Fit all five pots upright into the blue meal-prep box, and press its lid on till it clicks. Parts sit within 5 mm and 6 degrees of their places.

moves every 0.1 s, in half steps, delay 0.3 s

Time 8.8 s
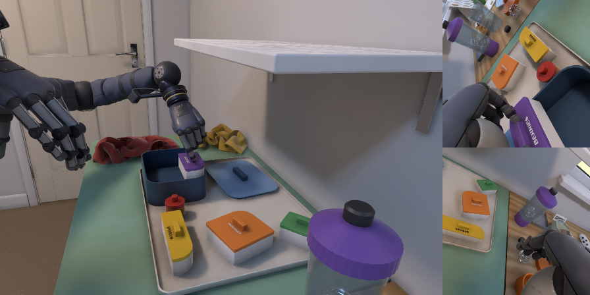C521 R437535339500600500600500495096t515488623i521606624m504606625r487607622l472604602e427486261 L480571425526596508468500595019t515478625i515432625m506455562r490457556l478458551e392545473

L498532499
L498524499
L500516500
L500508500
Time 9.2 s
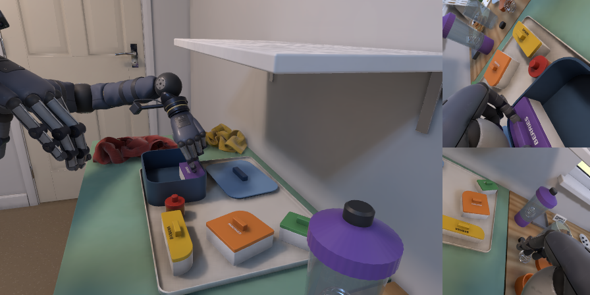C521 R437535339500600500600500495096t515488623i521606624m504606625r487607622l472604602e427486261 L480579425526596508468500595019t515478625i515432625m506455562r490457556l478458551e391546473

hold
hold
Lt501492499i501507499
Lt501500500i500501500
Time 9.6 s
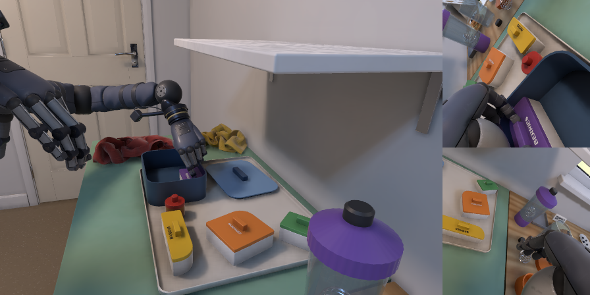C521 R437535339500600500600500495096t515488623i521606624m504606625r487607622l472604602e427486261 L480583425526596508468500595019t515478625i515432625m506455562r490457556l478458551e390547473

L500496500t500502500i500499500
L500494500t500503500i500498500
L500488500t500503500i500496500
L499480497t500504500i500495500m500501503r500501502l500501501
L501472494500494500500t500502500m500501506r500504504l501503503
L509468484499486502500i500497500r500501505l501502505
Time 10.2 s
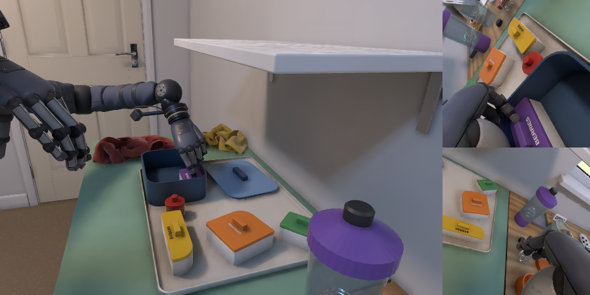C521 R437535339500600500600500495096t515488623i521606624m504606625r487607622l472604602e427486261 L480582425526596508468500595023t515481625i515430626m506455562r490457556l478458551e390547473

L521478463498466503500t500499500m500500506r500501503
L532492442496444507500m500500506r500499505l500500502
L543498428494428510500m500500505l500500502
L549498417492418509500m500500503
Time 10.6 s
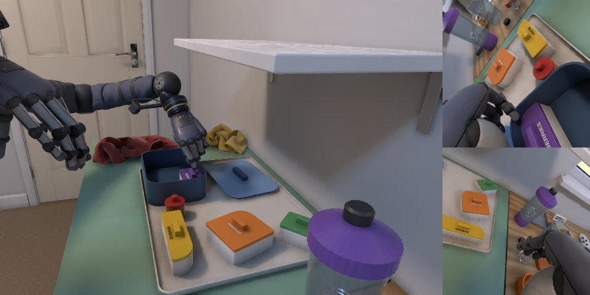C521 R437535339500600500600500495096t515488623i521606624m504606625r487607622l472604602e427486261 L481576423524597510461500592027t515483625i515425626m506456568r490459560l479461555e392546473

L551498414490414506500r500500502l500500502
L550500415488414505500
L549500417489414503500r500501501l500500502
L549502417489412503500r500501501
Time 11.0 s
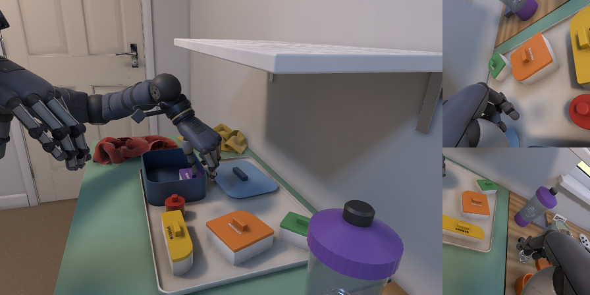C521 R437535339500600500600500495096t515488623i521606624m504606625r487607622l472604602e427486261 L490576407510598515419500558027t515482625i515424626m506456574r490459564l478461557e405553464

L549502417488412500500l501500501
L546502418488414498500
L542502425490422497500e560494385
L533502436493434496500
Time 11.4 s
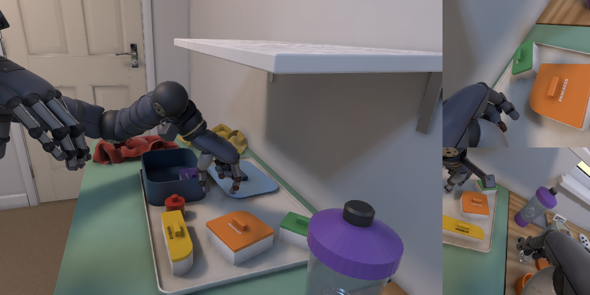C521 R437535339500600500600500495096t515488623i521606624m504606625r487607622l472604602e427486261 L500576390500600508400500498027t515482625i515424626m506456574r490460566l478461559e424559444

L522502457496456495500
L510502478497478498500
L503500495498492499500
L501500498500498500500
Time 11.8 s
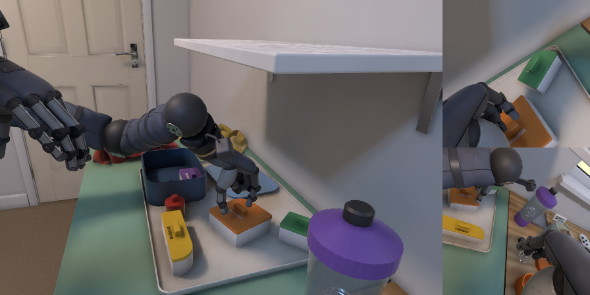C521 R437535339500600500600500495096t515488623i521606624m504606625r487607622l472604602e427486261 L508576374500600501415500448027t515482625i515424626m506456574r490460566l479461559e437559420

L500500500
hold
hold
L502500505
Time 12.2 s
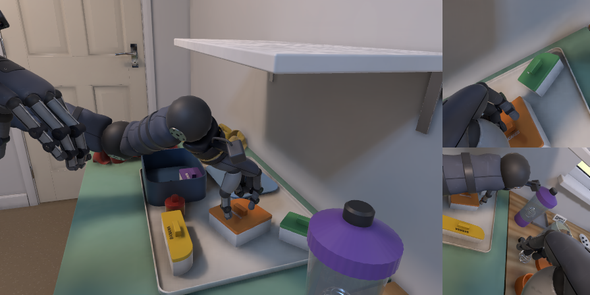C521 R437535339500600500600500495096t515488623i521606624m504606625r487607622l472604602e427486261 L509577372500600500418500442027t515482625i515424626m506456574r490460566l479461559e439558415

L502500513
L502500529500498500500
L503500540500496500500
L503500548500496500500
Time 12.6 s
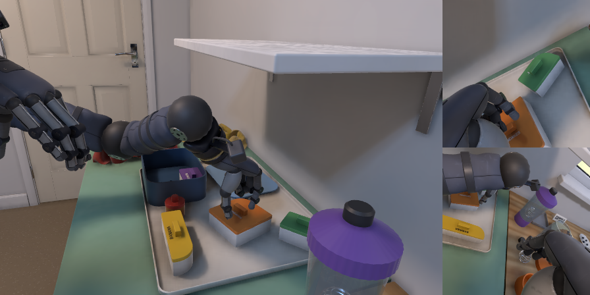C521 R437535339500600500600500495096t515488623i521606624m504606625r487607622l472604602e427486261 L509576373500600500418500442027t515482625i515424626m506456574r490460566l479461559e439558415

L503500548
L504500534500498500500
L502500517
L501500507
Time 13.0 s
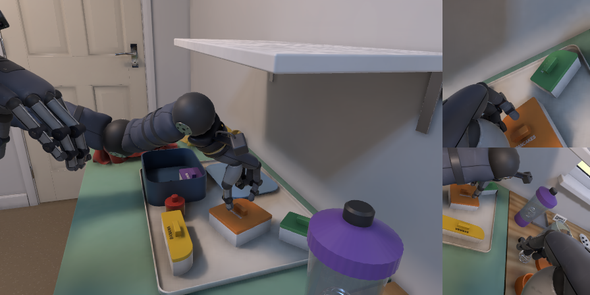C521 R437535339500600500600500495096t515488623i521606624m504606625r487607622l472604602e427486261 L510577382500600500420500441027t515482625i515424626m506456574r490460566l479461559e437558420

hold
hold
hold
L499506497t500494500i500506500
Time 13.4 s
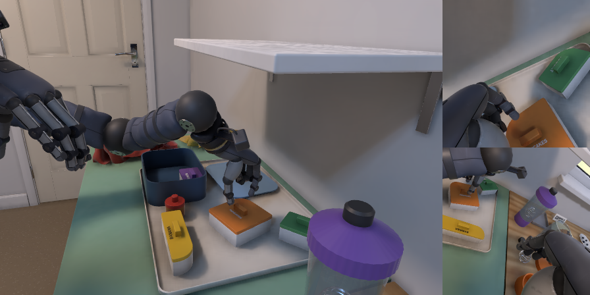C521 R437535339500600500600500495096t515488623i521606624m504606625r487607622l472604602e427486261 L511577386500600500420500440027t515482625i515424626m506456574r490460566l479461559e436559423

L499514497
L498524499t500494500i500506500
L500532500t500495500i500506500
L500528500t500495500i500506500
L500518500t500495500i500506500
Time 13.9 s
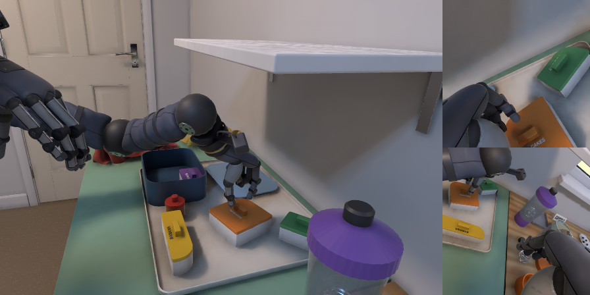C521 R437535339500600500600500495096t515488623i521606624m504606625r487607622l472604602e427486261 L510579385500600500420500440019t515477625i515429626m506456574r490460566l479461559e436559423

Lt499495500i500506500
Lt499495500i500506500
L500500500t500494500i501507500
Lt500494500i501507500
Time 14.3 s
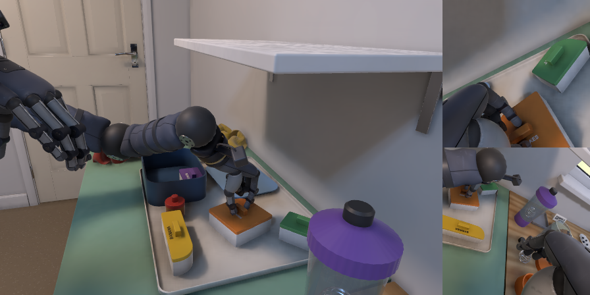C521 R437535339500600500600500495096t515488623i521606624m504606625r487607622l472604602e427486261 L510584385500600500420500440010t516472625i516436626m506456574r490460566l479461559e435562423

Lt500494499i500501499
Lt500496498i500505498
Lt501491497i502510497m500500498r500500498l500500499
L499498502t502487495i503516494m500500497r500500497l500500497
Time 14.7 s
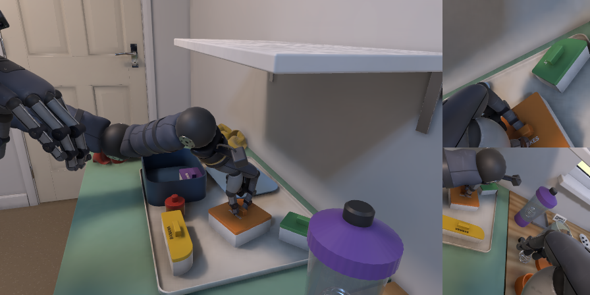C521 R437535339500600500600500495096t515488623i521606624m504606625r487607622l472604602e427486261 L511584385500600500420500440002t515466625i516442627m506456574r490460566l479461559e434562423

L499490502t502485495i503516494m500500497
L496478503m500500497r500500497l501500497
L487452516500502500500m500500497r500500497e503478520
L476430535500506500500m500500497l501499498e499470538
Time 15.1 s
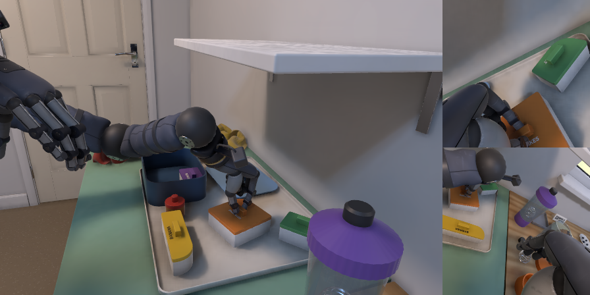C521 R437535339500600500600500495096t515488623i521606624m504606625r487607622l472604602e427486261 L510584386500600500420500440000t515465624i517444626m506456572r490460564l479461557e434562423

L460422560500508500500m500500497r500500497l500500498
L444432576500512500500
L437458588500514500500m500500497r500499497l500500498
L434482594499514502500
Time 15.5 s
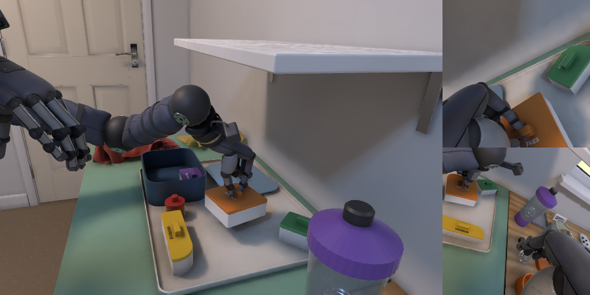C521 R437535339500600500600500495096t515488623i521606624m504606625r487607622l472604602e427486261 L507573391500600500418500442000t515465624i517444626m506456568r491460561l479460555e435558427

L433494595499514502500m500500497l500499498
L432498593500514500500m500499498r499499498
L432500593500512500500e404482590
L434500594499512502500e393468589
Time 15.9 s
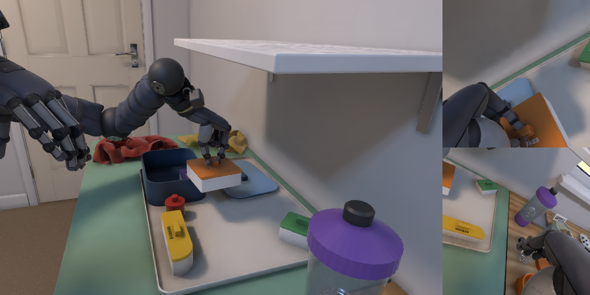C521 R437535339500600500600500495096t515488623i521606624m504606625r487607622l472604602e427486261 L493565410500600500413500451000t515465624i517444626m506456565r491459558l479460552e425557445

L434498594501514503500r500498499l500499500
L436498590502514501500
L448498572500510500500
L462496552500508500500
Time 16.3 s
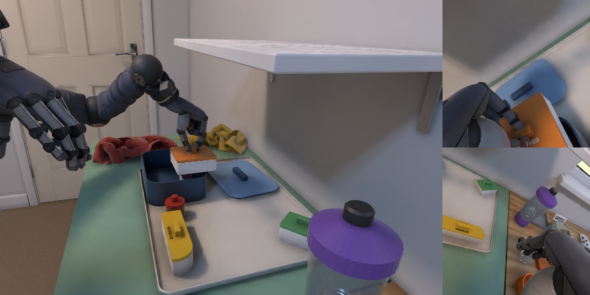C521 R437535339500600500600500495096t515488623i521606624m504606625r487607622l472604602e427486261 L479565430500600500409500459001t515465624i517444626m507455563r490458556l478459551e404554465

L470498541500506500500
L479498529500504500500e440366517
L486496517e468392500
L492496509t503485495e483444497
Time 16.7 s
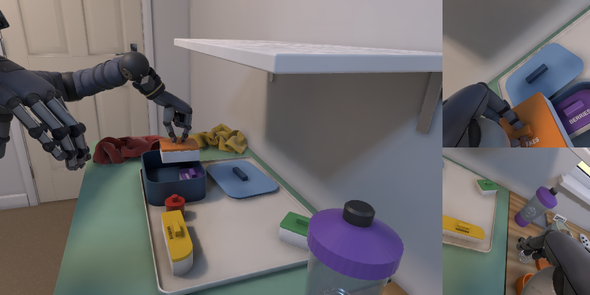C521 R437535339500600500600500495096t515488623i521606624m504606625r487607622l472604602e427486261 L469565444500600500406500467001t515465624i517444626m507455563r490457556l478459551e380538478

hold
hold
hold
L500502500502496501500
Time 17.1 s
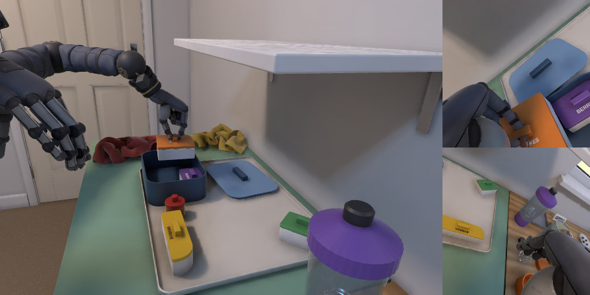C521 R437535339500600500600500495096t515488623i521606624m504606625r487607622l472604602e427486261 L466565448500600500405500468001t515465624i517444626m507455563r490457556l478459551e372516479

L500504500504490500500
L500508500504490500500
L499512502
L500518504
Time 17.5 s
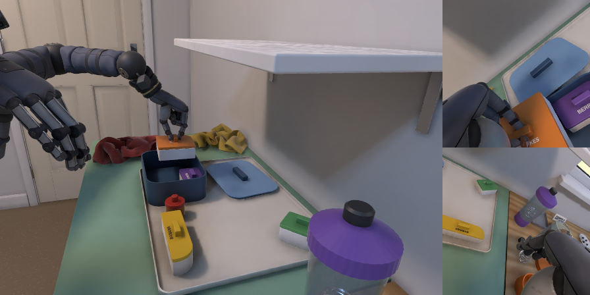C521 R437535339500600500600500495096t515488623i521606624m504606625r487607622l472604602e427486261 L466566448500600501406500466001t515465624i517444626m507455563r490457556l478459551e372518480

L502524505
L503526506
L503530506
L501532503
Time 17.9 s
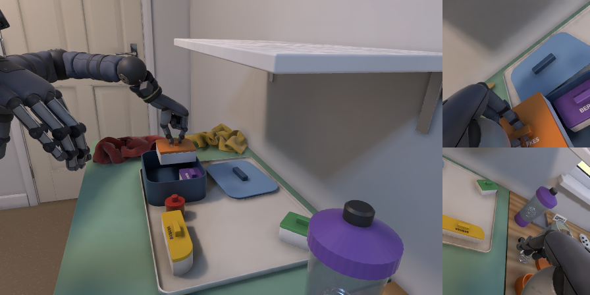C521 R437535339500600500600500495096t515488623i521606624m504606625r487607622l472604602e427486261 L466569448500600502407501463001t515465624i517444626m507455563r490457556l478459551e373522480

L500534500
L500534500
L500532500
L500524500
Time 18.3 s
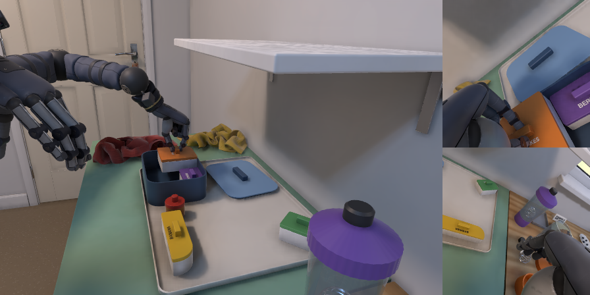C521 R437535339500600500600500495096t515488623i521606624m504606625r487607622l472604602e427486261 L467576449500600502407501463001t516465624i517444626m507455563r490457556l478459551e373522480

L500516500
L500508500
hold
hold
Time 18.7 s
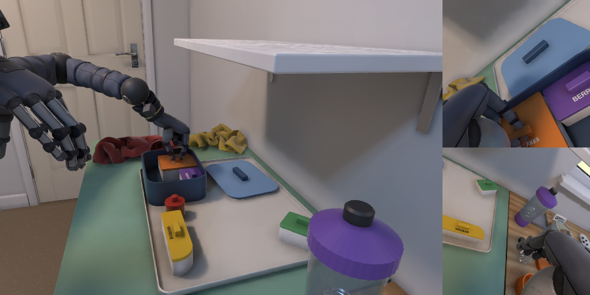C521 R437535339500600500600500495096t515488623i521606624m504606625r487607622l472604602e427486261 L467582449500600502407501463001t516465624i517444626m507455563r490457556l478459551e374524480

Lt501492498i500507498
Lt500501500i500501500
L500496500t500502500i500499500
L500496500t500503500i500498500
L498490499t500503500i500496500
L498482499t500507500i499491500m500500502r500501502l500501502
L505470496500502500500t500514500i499484500m500500504r500504503l500501504
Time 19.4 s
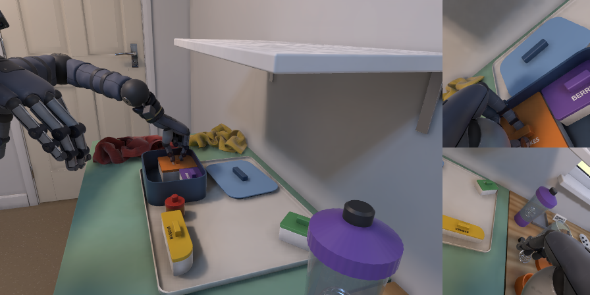C521 R437535339500600500600500495096t515488623i521606624m504606625r487607622l472604602e427486261 L467583449500600502407501463003t515468625i517443626m507455563r490457556l478459551e374525480

L511466488502504501500t500520500i499478500m500501504r500501505l500501503
L525478475503508502500t500515500m500501508r500501503l501501505
L539492462507514504500m500501507r500499505
L555500446510520503500l501501504
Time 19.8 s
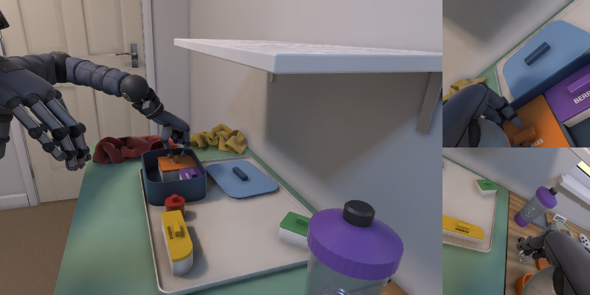C521 R437535339500600500600500495096t515488623i521606624m504606625r487607622l472604602e427486261 L467579449500600502407501463016t515475625i516433626m507455565r490458558l478460553e374525480

L570500432514524503500l500500502
L579500420515528502500m500500501r500500502
L582498415515530502500l500500501
L581500417515530502500
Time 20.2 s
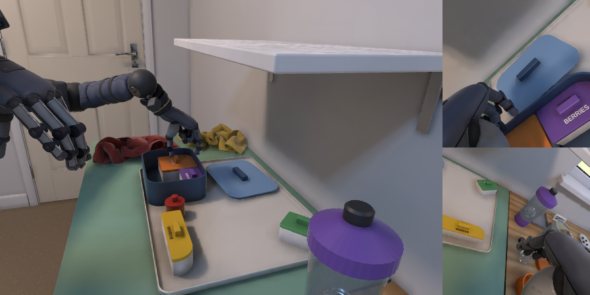C521 R437535339500600500600500495096t515488623i521606624m504606625r487607622l472604602e427486261 L475576442499600507404501472038t515490625i516417626m507457573r490459563l479461558e386548474

L580500419516528500500r500501501
L580500419516528500500
L580500419515530497500
L580502419515530497500
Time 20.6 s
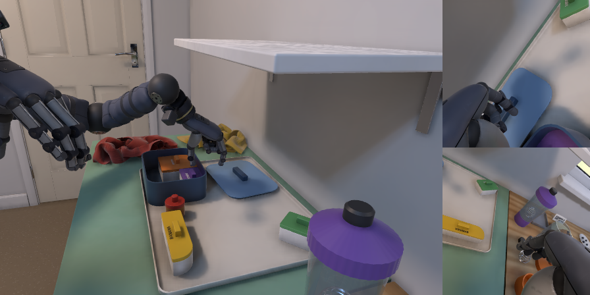C521 R437535339500600500600500495096t515488623i521606624m504606625r487607622l472604602e427486261 L492576425499598518400500494039t515490625i516417626m506457574r490459565l478461560e409559459

L579504420514528496500
L579504420514528496500
L581504421515530494500
L581504421514530492500
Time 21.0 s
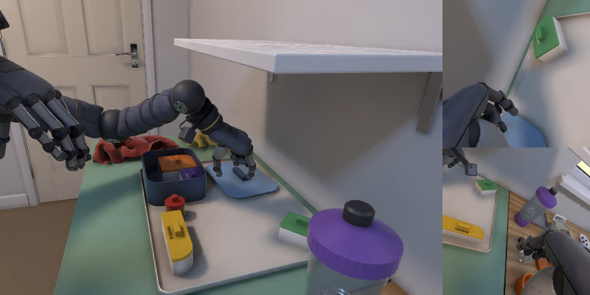C521 R437535339500600500600500495096t515488623i521606624m504606625r487607622l472604602e427486261 L510576407504595530401499516039t515490625i516417626m506457574r490460566l478461560e425559443

L578504422512530491500
L572504428511528492500
L565504438508524493500
L549506454506518494500
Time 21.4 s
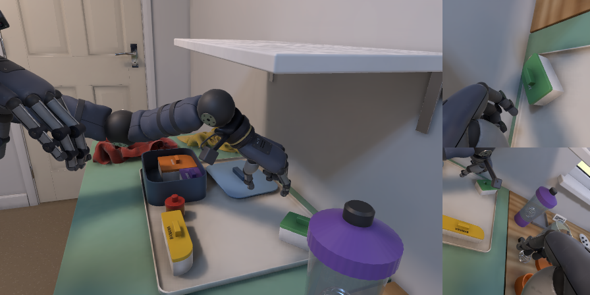C521 R437535339500600500600500495096t515488623i521606624m504606625r487607622l472604602e427486261 L528576390514591539407499537039t515490625i516417626m506457574r490460566l478461560e437554426

L528506474503510495500
L512504491
hold
hold
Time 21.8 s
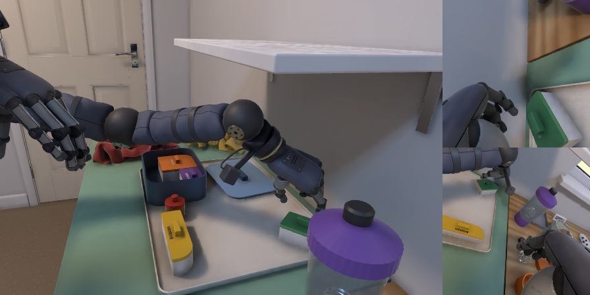C521 R437535339500600500600500495096t515488623i521606624m504606625r487607622l472604602e427486261 L542576376525587542415499553038t515490625i516417626m506457574r490460566l478461560e443548410

hold
hold
L499508502t500497500i500503500
L499516502t500496500
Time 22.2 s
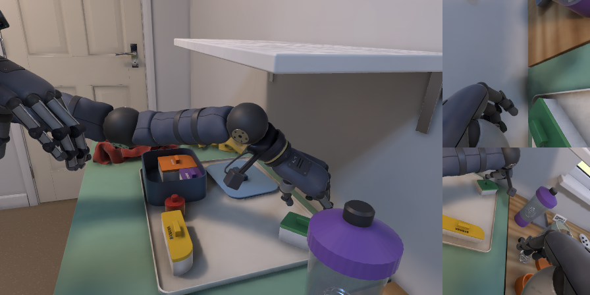C521 R437535339500600500600500495096t515488623i521606624m504606625r487607622l472604602e427486261 L543576375527587542416500554038t515490625i516417626m506457574r490460566l478461560e443548409

L499526502i500503500
L499532502t499497500i499505500
L499530502t499496500
L500520500i500505500
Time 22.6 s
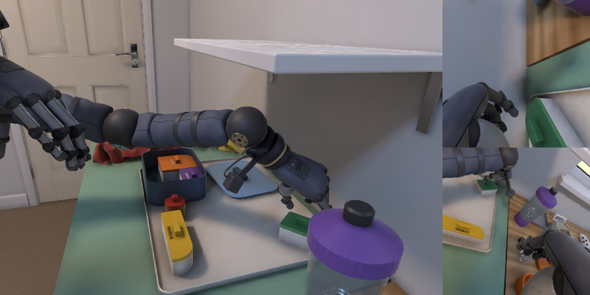C521 R437535339500600500600500495096t515488623i521606624m504606625r487607622l472604602e427486261 L543579375527587542416500554035t515488625i516419626m506457574r490460566l478461560e443549409

L500510500t500496500i500507500
Lt500496500i500507500
Lt500495500i500507500
Lt500495499i500503499
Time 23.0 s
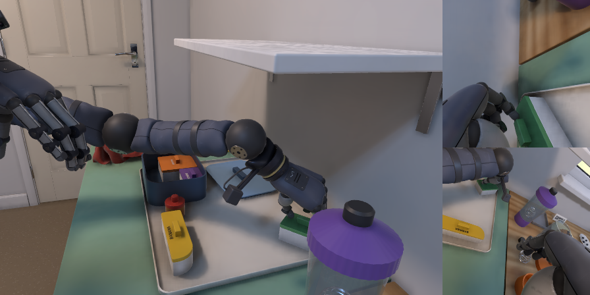C521 R437535339500600500600500495096t515488623i521606624m504606625r487607622l472604602e427486261 L543584376527587542416500554028t515484625i515424626m506457574r490460566l478461560e442552409

Lt500495499
L500500500t500499499i500504499
L498494499500502500500t501494499i501510498m500500499r500500499l501500499
L495484502500504500500t501489498i502515497m500500497r500500497l501500497e501492514
L481466510500514500500t501487498e494492543
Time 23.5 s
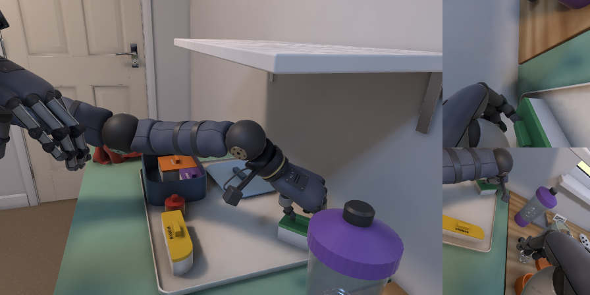C521 R437535339500600500600500495096t515488623i521606624m504606625r487607622l472604602e427486261 L543584376527587542416500554020t514479624i515430625m507457574r490460566l478461560e442552409

L461448521500530500500t501488498i502511498m500500497r500500497l501500497
L434438536500552500500t501487497i502512497m500500497r500500497l501500497
L411438549500570500500t501486497i502514496m500500497
L400446556499580502500m500500497r500500497l500500498
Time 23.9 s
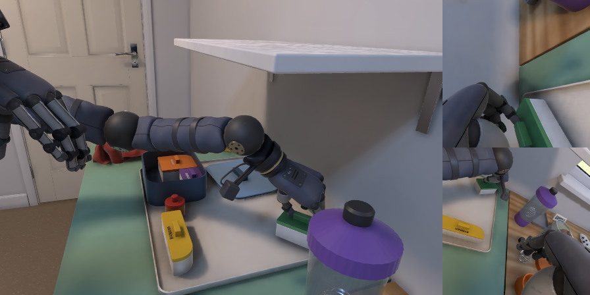C521 R437535339500600500600500495096t515488623i521606624m504606625r487607622l472604602e427486261 L541581376529587541418500558019t515479624i515433625m507457572r490460563l479461557e442551413

L396456559499584502500m500500497l500500498
L396470559499584502500m500500497r500499497l500500498
L396486559499584502500m500500497l500499498
L398496560499584502500
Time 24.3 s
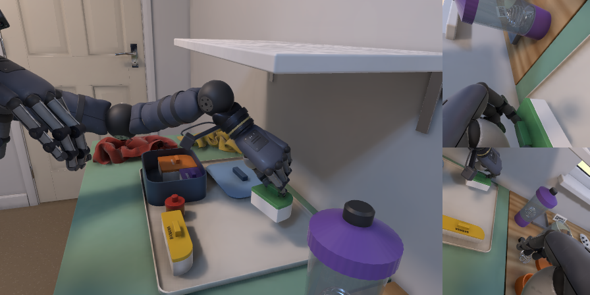C521 R437535339500600500600500495096t515488623i521606624m504606625r487607622l472604602e427486261 L525569385544586524453500588018t515478624i516433625m507456568r491460560l479461555e432552437

L400498561499586502500m500499498r499499499
L401498559499586502500
L402498557499586502500t500486497m500499499r499499499l500499499
L402498557499586502500
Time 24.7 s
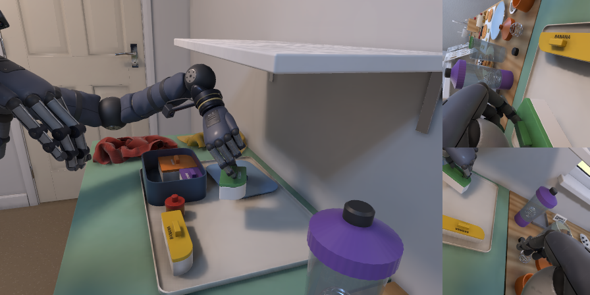C521 R437535339500600500600500495096t515488623i521606624m504606625r487607622l472604602e427486261 L503566396550586494513499599018t515478624i516433625m507456564r491459557l479460552e420552454

L404498556501582503500e485472523
L414498551501574503500t501486497r500499499e483452530
L428496542501564503500e484454525
L452498528499544502500e492470514
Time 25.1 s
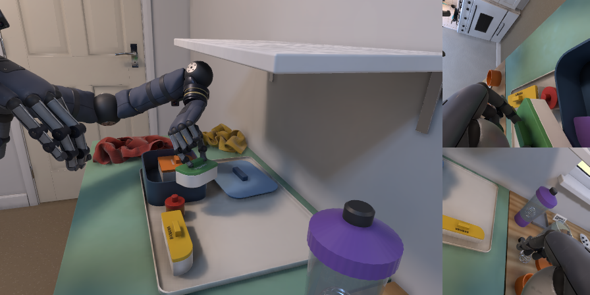C521 R437535339500600500600500495096t515488623i521606624m504606625r487607622l472604602e427486261 L481565408537586466569499573019t515478624i516433625m507455563r490458556l478459551e414550459

L476500514499522502500e496482507
L493500505500508500500
L497498501502504501500
hold
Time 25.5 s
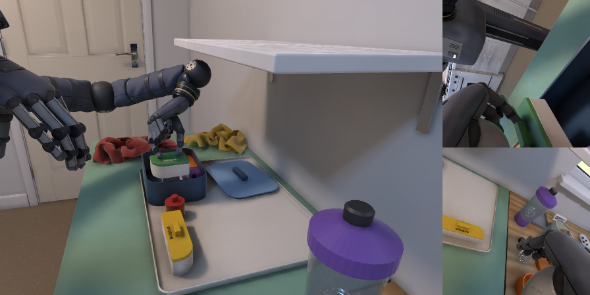C521 R437535339500600500600500495096t515488623i521606624m504606625r487607622l472604602e427486261 L465565416518586453594499535019t515478624i516433625m507455563r490457556l478459551e410542465

L500498500
L500500500
L501508498500498500500
L499516497500496500500e494494506
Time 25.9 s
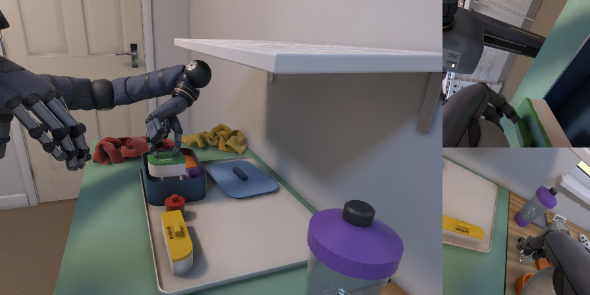C521 R437535339500600500600500495096t515488623i521606624m504606625r487607622l472604602e427486261 L464565417515587453595500531019t515478624i516433625m507455563r490457556l478459551e410541465

L497522494e491492509
L495524493e492496507
L496526491
L497528494
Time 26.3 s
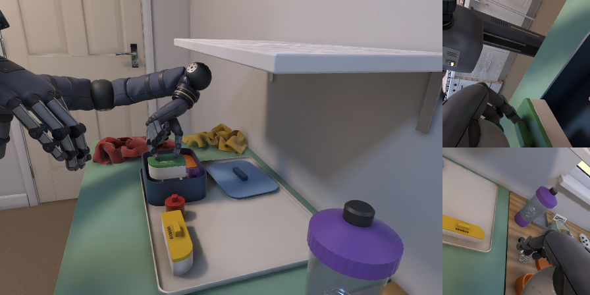C521 R437535339500600500600500495096t515488623i521606624m504606625r487607622l472604602e427486261 L464567416516587453595500532019t515478624i516433625m507455563r490457556l478459551e410541465

L499532497
L499536502
L499534502
L500532500
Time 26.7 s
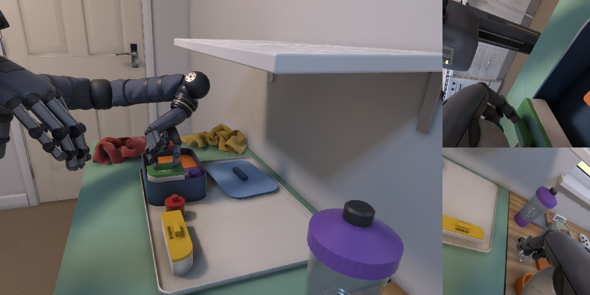C521 R437535339500600500600500495096t515488623i521606624m504606625r487607622l472604602e427486261 L464573415516587453595500533019t515478624i516433625m507455563r490457556l478459551e408541466

L500524500
L500516500
L500506500
hold
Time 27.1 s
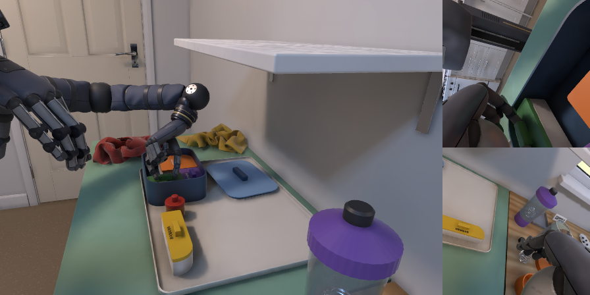C521 R437535339500600500600500495096t515488623i521606624m504606625r487607622l472604602e427486261 L464581415516587453595500533019t515478624i516433625m507455563r490457556l478459551e408544466

hold
Lt501493499i501507499
Lt499500500i500501500
L500498500t500502500i500499500
L502496501t500503500i500498500
L503488499t500503500i500496500
L503480499t500507500i500490500m500501503r500501502l500501502
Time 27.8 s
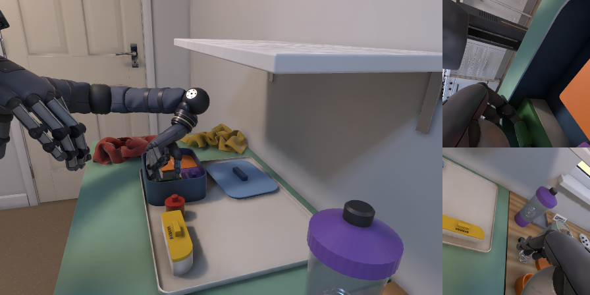C521 R437535339500600500600500495096t515488623i521606624m504606625r487607622l472604602e427486261 L464583415516587453595500533020t515479624i516432626m507455563r490457556l478459551e407545466

L501472498500498500500t500510500i500486500m500501506r500503503l501503503
L501468494502494501500t500507500r500502506l500501505
L505476480505480503500m500500506r500501504l500501503
L509488459510464506500m500500505r500500503l500500502
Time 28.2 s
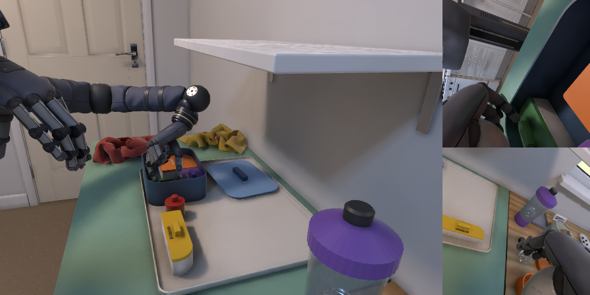C521 R437535339500600500600500495096t515488623i521606624m504606625r487607622l472604602e427486261 L464581415516587453595500533027t515483624i516427626m507455564r490458556l478459551e408544466

L514496439516446509500i499500500m500500504r500500502l501500502
L518498423518432512500m499500503r500500502e505492498
L522500416518426517500r500500502l501500502
L523500414516424520500m500500501r500500502l500500502
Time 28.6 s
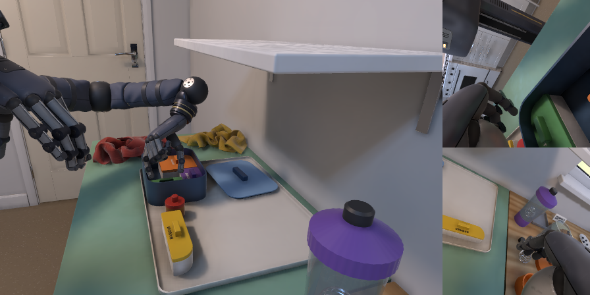C521 R437535339500600500600500495096t515488623i521606624m504606625r487607622l472604602e427486261 L465576411521589460589500546039t515490624i516416626m507456571r490460562l478461556e408543466

L525500413513422521500r500500502
L527500414509422521500r500500502
L526500416505422524500
L524502420502424524500e538494469
